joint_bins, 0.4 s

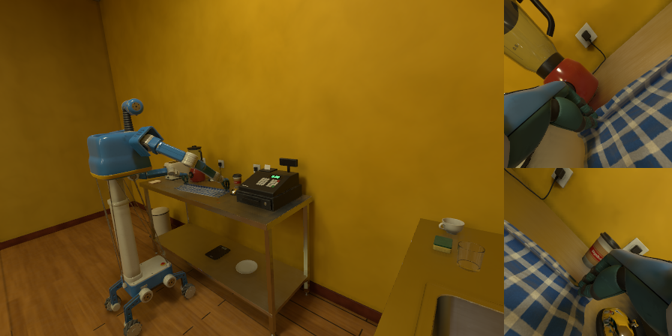R joints 37 58 -68 69 4 -8 79, 659 -368 23, 28 5 -96, 95 15 29, 0, tips 14 38 126, 21 50 125, 6 48 126. L joints 8 16 -30 95 -23 -55 55, 578 144 24, 29 4 -96, -94 -16 -29, 0, tips 13 -40 125, 21 -49 125, 6 -51 126. Torso joints 827. Base. Camera -687 -1903 656, 72 65 -22, 66 -75 -6

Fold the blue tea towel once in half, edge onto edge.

144 150 104 157 147 116 129 0 128 128 128 128 128 128 128 128 128 127 133 126 151 143 104 116 1 128 128 128 128 128 128 128 128 128 128 128 128 128
